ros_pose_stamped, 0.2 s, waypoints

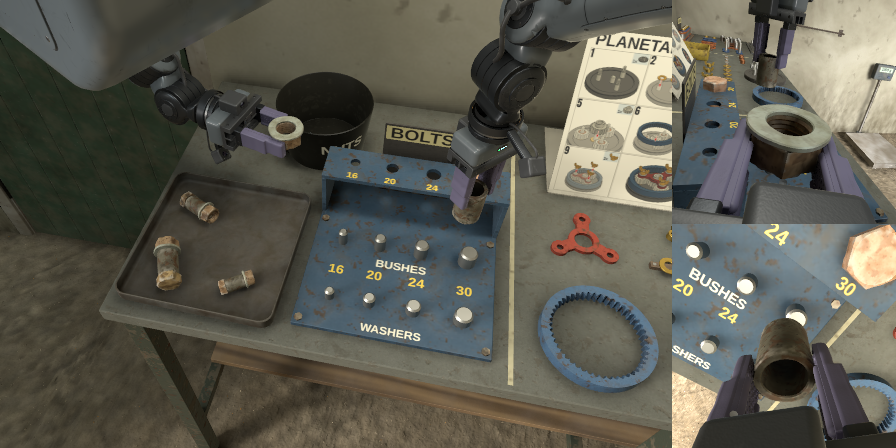R 366 -189 186, -1 0 -100, 97 -24 -1, 42. L 256 96 189, 26 -96 0, -96 -26 0, 44. Base. Camera -185 -409 804, 46 42 -78, 67 -74 1
right_pose: {position: {x: 0.3661, y: -0.1892, z: 0.1864}, orientation: {x: -0.786, y: -0.618, z: 0.002, w: 0.002}}
right_gripper: {position: 0.0424}
left_pose: {position: {x: 0.2562, y: 0.0962, z: 0.1887}, orientation: {x: 0.563, y: -0.428, z: 0.561, w: 0.429}}
left_gripper: {position: 0.0445}
base: {forward: 0.0000, left: 0.0000, turn_left: 0.000}

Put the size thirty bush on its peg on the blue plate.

right_pose: {position: {x: 0.3751, y: -0.2108, z: 0.1104}, orientation: {x: -0.839, y: -0.544, z: 0.002, w: -0.002}}
right_gripper: {position: 0.0325}
left_pose: {position: {x: 0.2560, y: 0.0958, z: 0.1893}, orientation: {x: 0.561, y: -0.432, z: 0.563, w: 0.426}}
left_gripper: {position: 0.0346}
base: {forward: -0.0002, left: 0.0000, turn_left: 0.000}
